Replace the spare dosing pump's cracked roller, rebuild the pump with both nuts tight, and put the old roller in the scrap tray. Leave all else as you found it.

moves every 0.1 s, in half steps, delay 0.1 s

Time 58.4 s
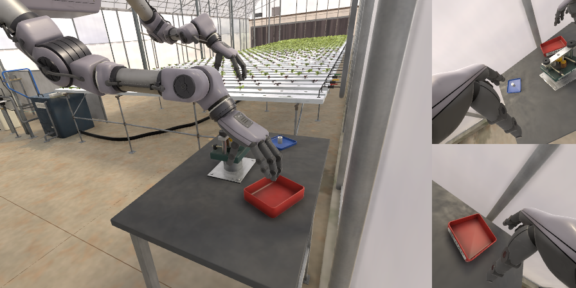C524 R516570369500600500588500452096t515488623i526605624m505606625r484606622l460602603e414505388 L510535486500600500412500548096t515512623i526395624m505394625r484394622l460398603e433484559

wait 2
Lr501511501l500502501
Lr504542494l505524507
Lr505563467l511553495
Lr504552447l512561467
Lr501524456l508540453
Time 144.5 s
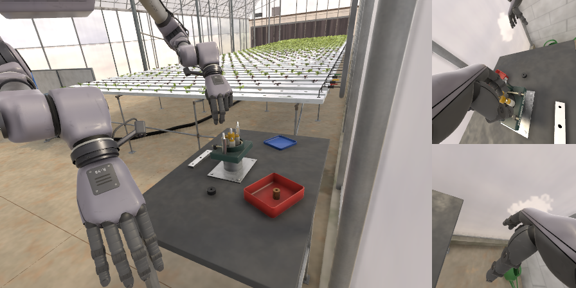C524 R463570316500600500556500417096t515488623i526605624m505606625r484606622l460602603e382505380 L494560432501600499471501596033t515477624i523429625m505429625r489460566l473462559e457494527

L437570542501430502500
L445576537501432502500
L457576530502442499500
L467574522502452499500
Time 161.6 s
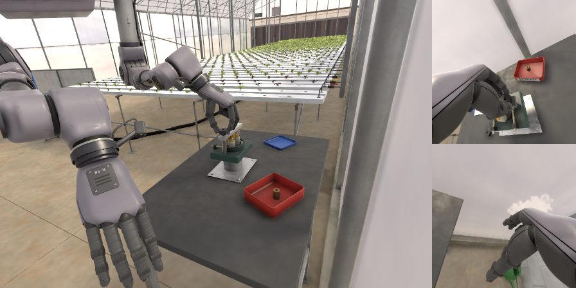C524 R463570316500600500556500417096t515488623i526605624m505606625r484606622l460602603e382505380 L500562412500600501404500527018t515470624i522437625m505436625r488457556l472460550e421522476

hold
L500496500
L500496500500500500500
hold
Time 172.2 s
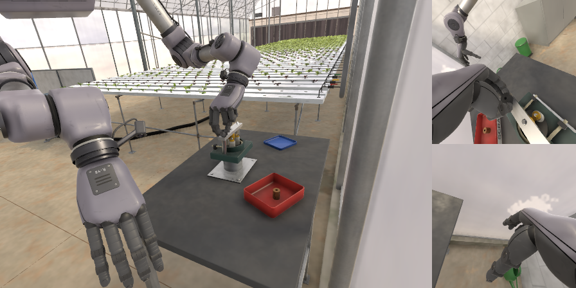C524 R463570316500600500556500417096t515488623i526605624m505606625r484606622l460602603e382505380 L501563412501600500567499574018t516470624i522435625m505438625r488457556l472460551e470510488

L496498500501562502500t501479493i499512496m500507497
Lt501476491i499513496m500508497
Lt499474490i499514496m500508497
hold
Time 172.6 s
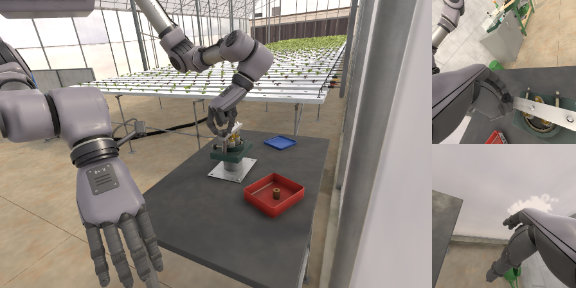C524 R463570316500600500556500417096t515488623i526605624m505606625r484606622l460602603e382505380 L501563412500600499596501527017t517470624i522436625m505439624r488457555l472460551e471512473

Lt499480493i499510496m500506497
Lt500493498i500503499m500502499
L497500502t501500500i500499500m500499500
Lt500501500
Li500499500m500499500
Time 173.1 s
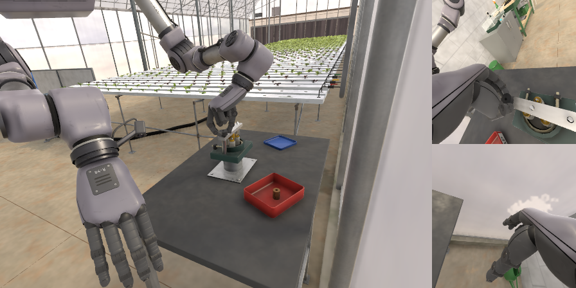C524 R463570316500600500556500417096t515488623i526605624m505606625r484606622l460602603e382505380 L501563412499600500596501527019t517472624i522436625m505439624r488457555l472460551e470512473

Lt500500499i500498500m500499500
Lt500501500i500496500m500496500
Lt500504500i501494500m500491500r500501503l500501502
L500498500t499505500m500491500r500501505l501502505
L500488500t499503500r500501505l501503506
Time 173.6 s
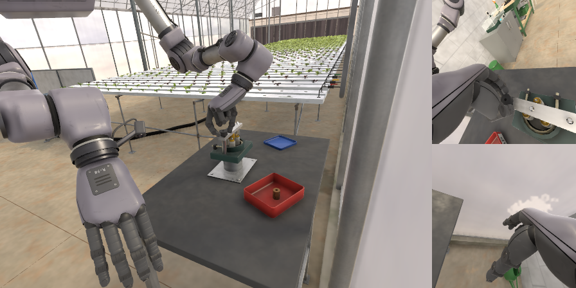C524 R463570316500600500556500417096t515488623i526605624m505606625r484606622l460602603e382505380 L500563412500600500596500527027t517475624i522432625m505434625r488457556l472460551e470512473

L501476502r500501505l500502506
L501470502500492500500t499500500r500501505
L502470503500480500500r500501505l500500503
L504472514500456500500r500501503
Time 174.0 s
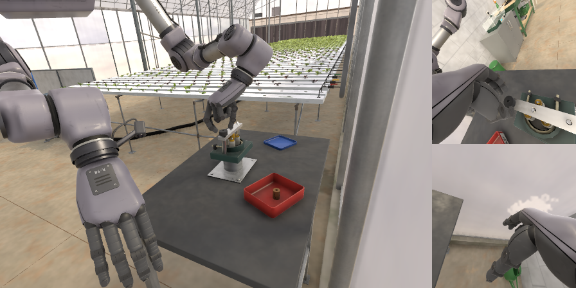C524 R463570316500600500556500417096t515488623i526605624m505606625r484606622l460602603e382505380 L500559412500600500596500529035t516478624i523429625m505428625r489459563l473463558e472511475

L507476528500434500500
L510482541500420500500
L512486544498414501500
L512490544498412501500
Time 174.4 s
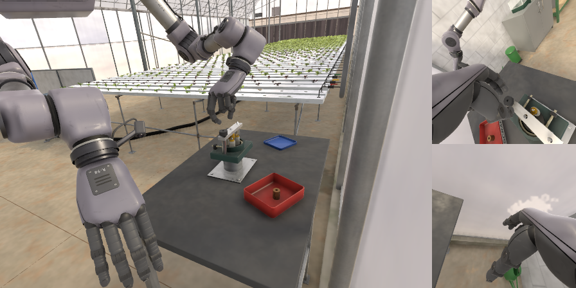C524 R463570316500600500556500417096t515488623i526605624m505606625r484606622l460602603e382505380 L502554417501600501574499567035t515478624i523429625m505428625r489460566l473463559e476503497

L513494546497412499500
L512498544497412499500
L511500542497414499500
L508502542497418499500
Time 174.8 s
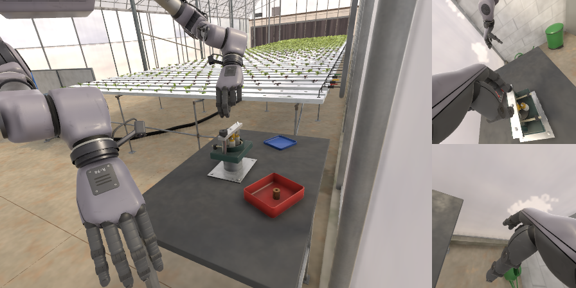C524 R463570316500600500556500417096t515488623i526605624m505606625r484606622l460602603e382505380 L505552427500600501519499598035t515478624i523429625m505428625r489460566l473463560e480482521

L509504543497418499500
L511508547497418499500
L513512553499422498500
L515518554502422499500
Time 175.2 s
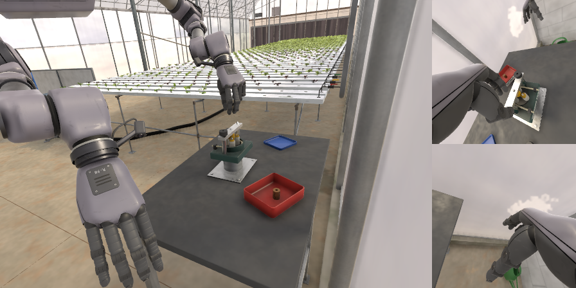C524 R463570316500600500556500417096t515488623i526605624m505606625r484606622l460602603e382505380 L507553436499600500460500592035t515478624i523429625m505428625r489460566l473463560e474476531

L515522554502418499500
L512528548499440498500
L512534548
L516546551502482499500
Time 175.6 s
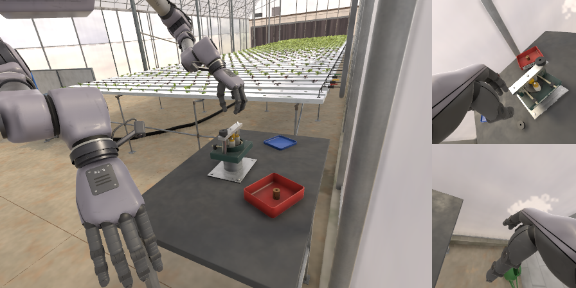C524 R463570316500600500556500417096t515488623i526605624m505606625r484606622l460602603e382505380 L509558447499600499420500560035t515478624i523429625m505428625r489460566l473463560e461483534

L516558546502470499500
L509568534500452500500
L505568525500440500500
L502564511502450499500
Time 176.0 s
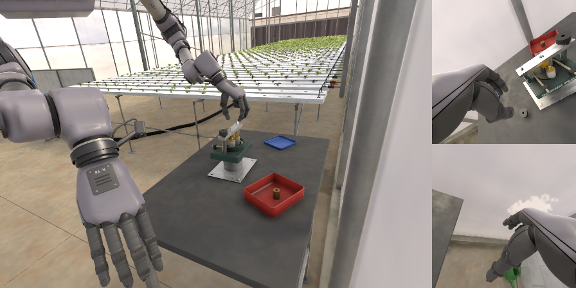C524 R463570316500600500556500417096t515488623i526605624m505606625r484606622l460602603e382505380 L512569456499600500408500540035t515478624i523429625m505428625r489460566l473463560e451491532

L499560503502468499500
L500558500502484499500
L500558500
L499548498
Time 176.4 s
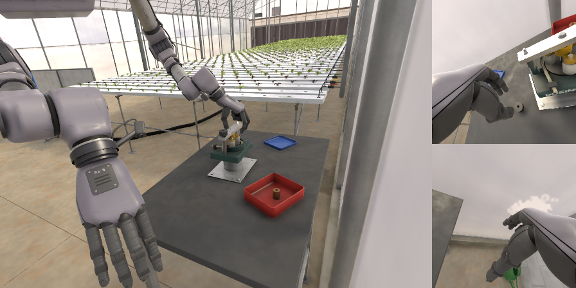C524 R463570316500600500556500417096t515488623i526605624m505606625r484606622l460602603e382505380 L512583458500600500401500514035t515478624i523429625m505428625r489460566l473463560e440504521

L500534500
L501518502
hold
hold
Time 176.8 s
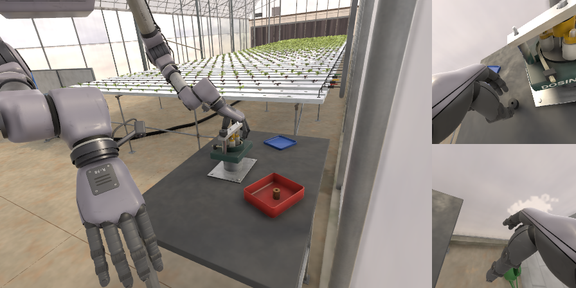C524 R463570316500600500556500417096t515488623i526605624m505606625r484606622l460602603e382505380 L512591458500600500401500514035t515478624i523429625m505428625r489460566l473463560e437508516

hold
hold
L500510500
L499522498
L499530498
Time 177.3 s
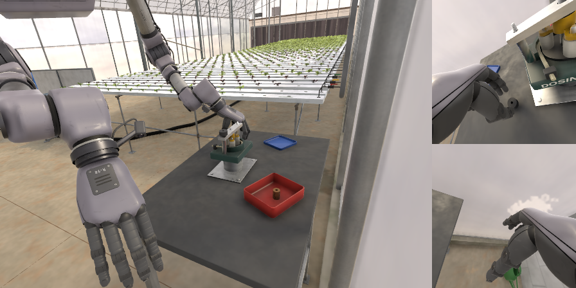C524 R463570316500600500556500417096t515488623i526605624m505606625r484606622l460602603e382505380 L512592458500600500401500514035t515478624i523429625m505428625r489460566l473463560e437508515

L498534501
L500530500
L500522500
L500512500
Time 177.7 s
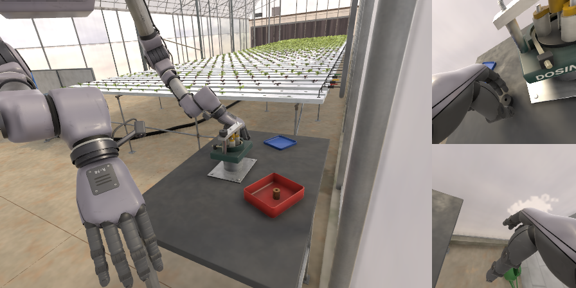C524 R463570316500600500556500417096t515488623i526605624m505606625r484606622l460602603e382505380 L512599458500600500401500514035t515478624i523429625m505428625r489460566l473463560e436511511

hold
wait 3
Lt500497500i500502500m500502500
L500500500500498500500t500493500i499506500m500506500
Lt500490500i499509500m500509500
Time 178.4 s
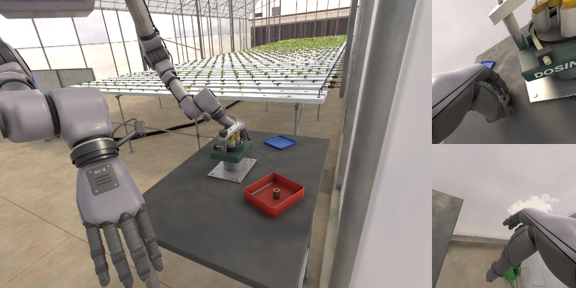C524 R463570316500600500556500417096t515488623i526605624m505606625r484606622l460602603e382505380 L512599458500600500401500514034t515478624i523429625m505428625r489460566l473463560e436511510

Lt500496500i500504500m500504500
Lt500495499i500502500m500502500l500500499
L500498500t501487496i500504498m500504498r500500497l500500498
L500488500500494500500t502480493i499509497m500508496l500500497
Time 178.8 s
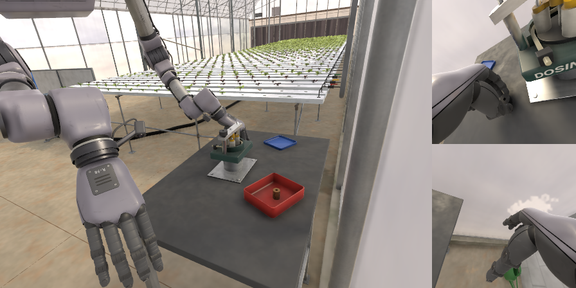C524 R463570316500600500556500417096t515488623i526605624m505606625r484606622l460602603e382505380 L512600458500600500401500513022t515471624i522435625m505434625r489460566l473463559e436512510

L500474500500486500500m500509496r500500497
L500460500500480500500i499510497m500510496r500500497l500500498
L499448498500476500500m500510497l500500498
L501436495500468500500r500500497l500500498
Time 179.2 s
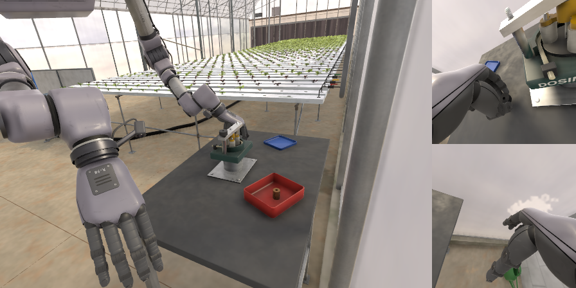C524 R463570316500600500556500417096t515488623i526605624m505606625r484606622l460602603e382505380 L512594458500600500400500505018t516468623i522436625m505435624r489460562l473463556e436511512

L502422487500460500500t501483495r500499497l500500498
L502408476500450500500
L501404467500444500500r500499497l500499498
L501408455500442500500
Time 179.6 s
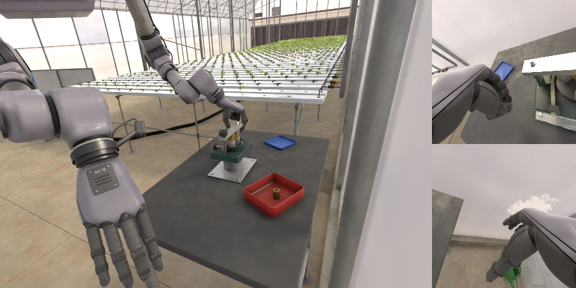C524 R463570316500600500556500417096t515488623i526605624m505606625r484606622l460602603e382505380 L512578455500600499403500476018t515469624i522437625m505435625r488459558l473463554e437511511

L502412445501444502500
L502426441501452502500i499508498r500499499l500499498
L503440442501462502500
L503460450501472502500
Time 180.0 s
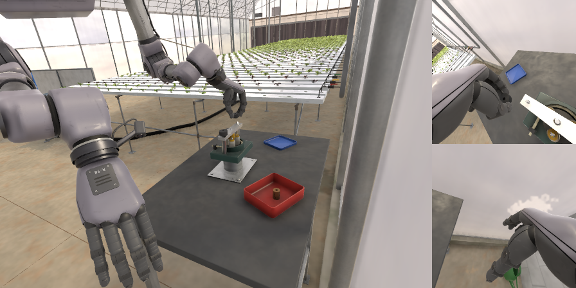C524 R463570316500600500556500417096t515488623i526605624m505606625r484606622l460602603e382505380 L513561446500600499418500443018t515469624i522437624m505435625r488459556l473462553e440518493

L503474459503480501500
L502492471502488499500
L501504483500492500500
hold
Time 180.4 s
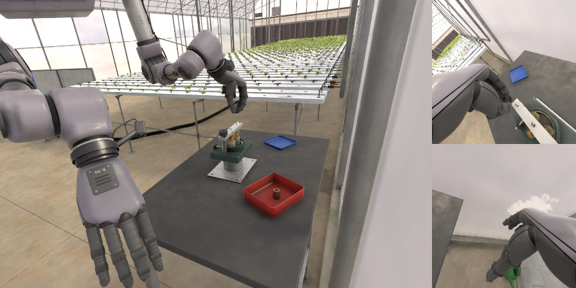C524 R463570316500600500556500417096t515488623i526605624m505606625r484606622l460602603e382505380 L513554436500600500431500428018t515468624i522436625m505435625r488458556l472461551e441521477

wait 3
L500500500
hold
hold
L499510498502500499500
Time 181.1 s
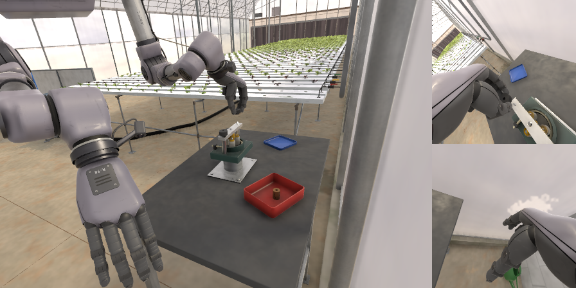C524 R463570316500600500556500417096t515488623i526605624m505606625r484606622l460602603e382505380 L513554435500600500432500427018t515468624i522436625m505435625r488458556l472461551e442521476

L500520496504500500500
L500526496504500500500
L501524497
L500518500
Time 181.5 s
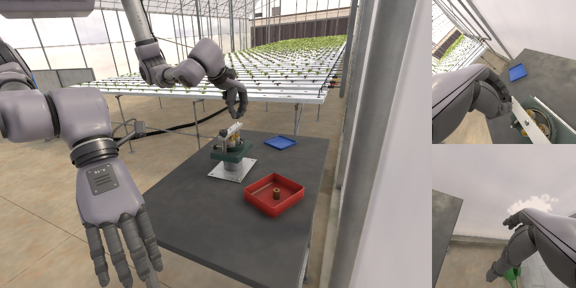C524 R463570316500600500556500417096t515488623i526605624m505606625r484606622l460602603e382505380 L513559434500600502432502427018t515468624i522436625m505435625r488458556l472461551e441521474

L500516500
L500512500
L500512500
hold
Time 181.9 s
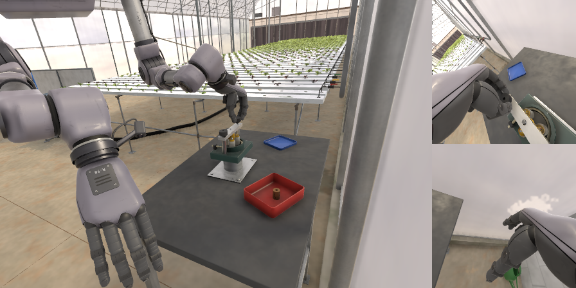C524 R463570316500600500556500417096t515488623i526605624m505606625r484606622l460602603e382505380 L513562435500600502432502427018t515468624i522436625m505435625r488458556l472461551e440521474

hold
L500500500
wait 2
L498500501498546501500
L498500501494592501500
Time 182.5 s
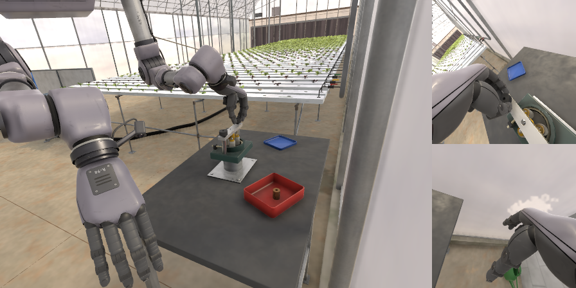C524 R463570316500600500556500417096t515488623i526605624m505606625r484606622l460602603e382505380 L514562434500600502429502429017t515468624i522436625m505435625r488458556l472461551e440521474

L498498504496612500500
L498498504498612501500
L497496502500612500500
L498494504499606498500
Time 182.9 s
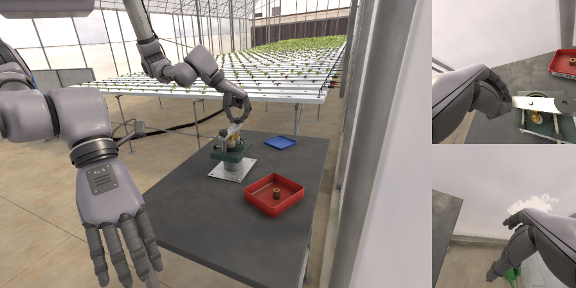C524 R463570316500600500556500417096t515488623i526605624m505606625r484606622l460602603e382505380 L513562435500600501400500502018t516468624i522436625m505435625r488458556l472461551e437518496

L498494501497566499500
L500494500498524501500
hold
L500494500
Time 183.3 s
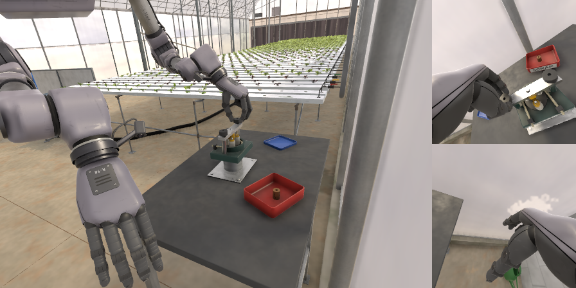C524 R463570316500600500556500417096t515488623i526605624m505606625r484606622l460602603e382505380 L513562435500600500409500540018t516468624i522436625m505435625r488458556l472461551e444509513

Lt500484494i499510497m500510495r500499500l500499500
hold
hold
L504496500t500492498i500505499m500506498
L506498499t501500500i500499500m500500501r500501500l500501500
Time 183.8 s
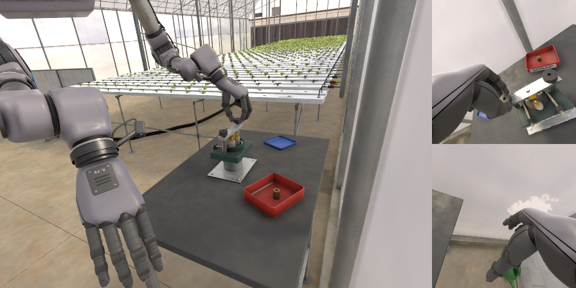C524 R463570316500600500556500417096t515488623i526605624m505606625r484606622l460602603e382505380 L513562435500600500409500541018t516468624i522436625m505435625r488457556l472460551e444509513

L509498499t501500500
L511500498t500499499i500498500m500498500
L511502498t499498499i500498500
L512504500t499497499i500498500m500497500
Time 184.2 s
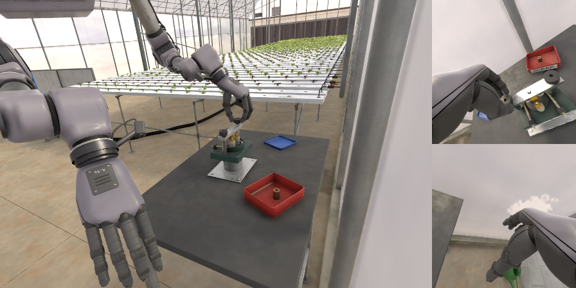C524 R463570316500600500556500417096t515488623i526605624m505606625r484606622l460602603e382505380 L514562435500600500409500541023t517473625i522435625m505435626r488458556l472461551e446508513

L522504510t499500499i500495500m500495500
L534502517t499502499i501495500m500494500r500501505l500501504
L542502508t498499499m500497500l500501505
L543502491t498496499i500498500m500499500r500500506l500500506
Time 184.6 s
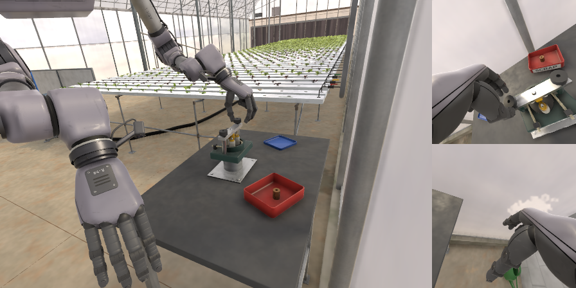C524 R463571316500600500556500417096t515488623i526605624m505606625r484606622l460602603e382505380 L517563436500600500409500541036t516482625i522431625m505430625r488458557l473461552e450506515

L528500469t499494499i500499500r500501505l500501505
L512500461t502493499r500501505
L487500462t504493500
L468502470t506497500l500500501
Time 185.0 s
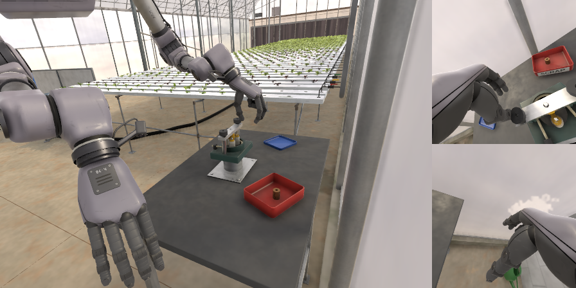C524 R464570317500600500556500417096t515488623i526605624m505606625r484606622l460602603e382505380 L524563433500600500409500541034t510478623i523428625m505428625r489459564l473463559e453509509

L456504493t505502501
L455504515t504506501
L472506531t502508502
L490506538t499510502
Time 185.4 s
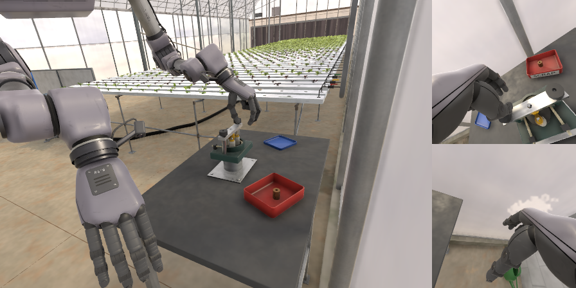C524 R463570316500600500556500417096t515488623i526605624m505606625r484606622l460602603e382505380 L517562429500600500409501541027t518470623i523428625m505428625r489460566l473463559e446512507

L512504537t496509502
L528504532t494507501
L539502512t493501500
L542500492t495497500
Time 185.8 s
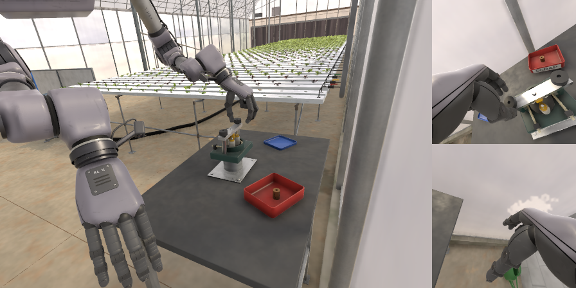C524 R463571316500600500556500417096t515488623i526605624m505606625r484606622l460602603e382505380 L517563436500600500409500540041t518484625i523428625m505428625r489460566l473463559e450507514

L528500472t497493499
L508500463t501492499
L487500462t504491499
L470500469t509492500
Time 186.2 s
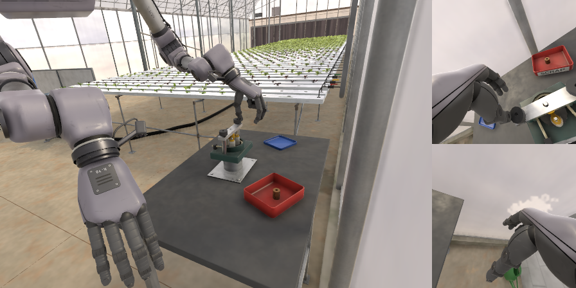C524 R464571317500600500556500417096t515488623i526605624m505606625r484606622l460602603e382505380 L523563433500600501409500541040t506483624i523428625m505428625r489460566l473463559e453509509

L455504487t509499501
L453508514t507505502
L470506532t504508502
L493506539t500510502
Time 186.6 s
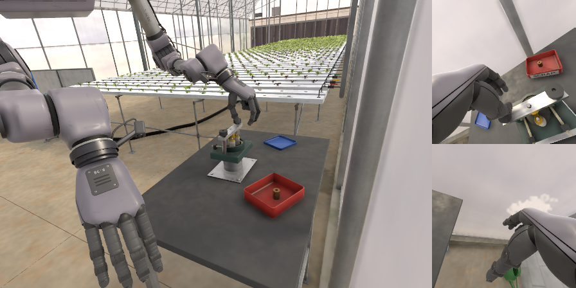C524 R463570316500600500556500417096t515488623i526605624m505606625r484606622l460602603e382505380 L516562429500600499409501541026t518469623i523428625m505428625r489460566l473463559e446512507

L512504537t498509501
L527504530t495507501
L540502513t494501500
L543500493t494497499
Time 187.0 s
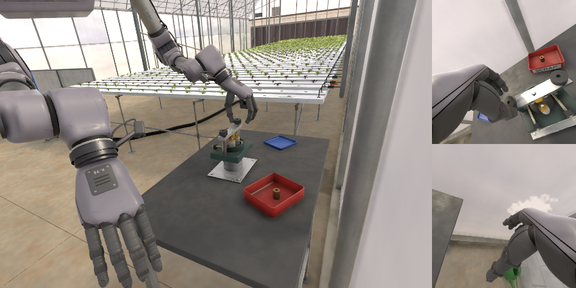C524 R463571316500600500556500417096t515488623i526605624m505606625r484606622l460602603e382505380 L517563436500600500409500540041t520484625i523428625m505428625r489460566l473463559e449507514

L529500471t495492499
L510500462t499489499
L487500462t503489499
L469500467t508490500
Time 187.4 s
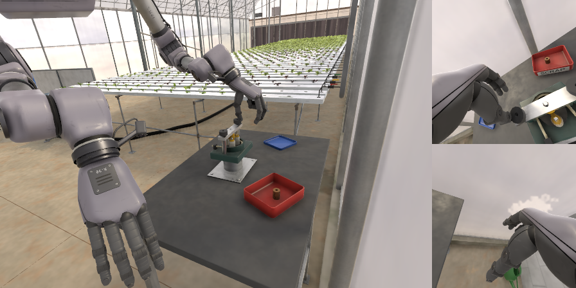C524 R464571317500600500556500417096t515488623i526605624m505606625r484606622l460602603e382505380 L523563433500600501409500541041t506484624i523428625m505428625r489460566l473463559e453509509

L455504487t509498500
L453506514t507504501
L470506532t505507502
L490506538t501511502
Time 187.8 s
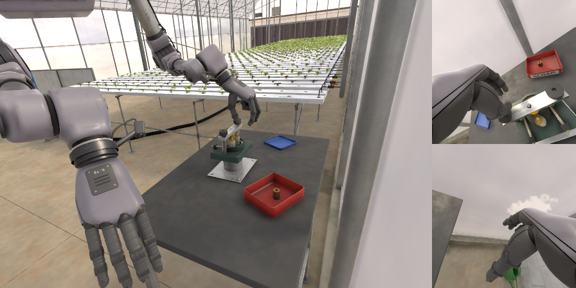C524 R463570316500600500556500417096t515488623i526605624m505606625r484606622l460602603e382505380 L517563429500600499409501541024t518468622i523428625m505428625r489460566l473463559e446512507

L512504537t497511502
L528504532t495509501
L541504515t494504500
L543502493t493497500
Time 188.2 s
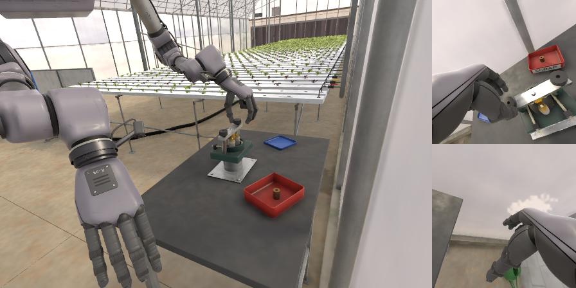C524 R463571316500600500556500417096t515488623i526605624m505606625r484606622l460602603e382505380 L517563436500600500409500540041t521484625i523428625m505428625r489460566l473463559e449507514

L529500471t495493500
L512498461t498488500
L488500463t503488499
L470500469t508489500
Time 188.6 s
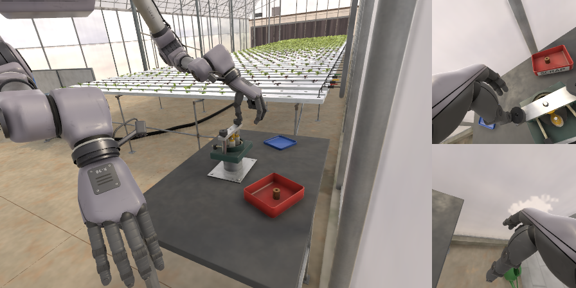C524 R464571317500600500556500417096t515488623i526605624m505606625r484606622l460602603e382505380 L523563433500600501409500541041t506485624i523428625m505428625r489460566l473463559e453509509

L454502485t509497500
L453506511t508504501
L470506532t505507501
L487504538t501511502
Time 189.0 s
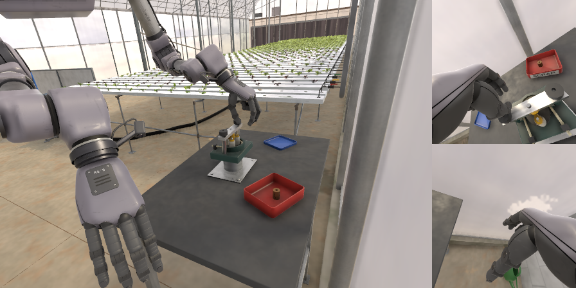C524 R463570316500600500556500417096t515488623i526605624m505606625r484606622l460602603e382505380 L517563429500600499409501541024t517468623i523428625m505428625r489460566l473463559e446512506

L491504531t497511502
L487502522501494502500t495509501
L492502510500462500500t494505500
L497502502500426500500t497500500
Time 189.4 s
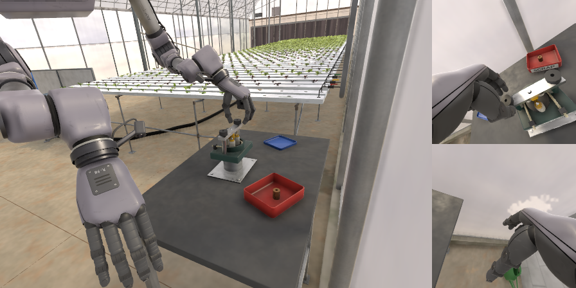C524 R463571316500600500556500417096t515488623i526605624m505606625r484606622l460602603e382505380 L514563435500600500408500539036t518479625i523428625m505428625r489460566l473463559e445509513

L498502497500408500500t498498500
L499500498500406500500t499497500
L500500500501404502500
L500500500503402501500
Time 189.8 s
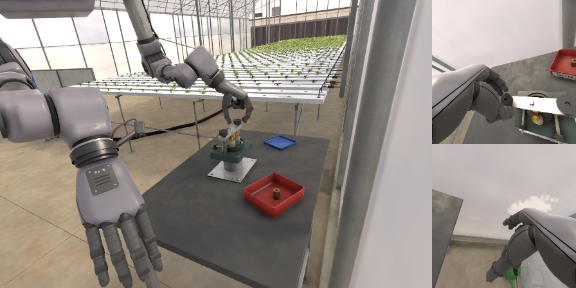C524 R463570316500600500556500417096t515488623i526605624m505606625r484606622l460602603e382505380 L513563435500600499402500481036t515479625i523428625m505428625r489460566l473463559e436518495

L499500498503404501500
L499500498503412501500
L500498500503442501500
hold
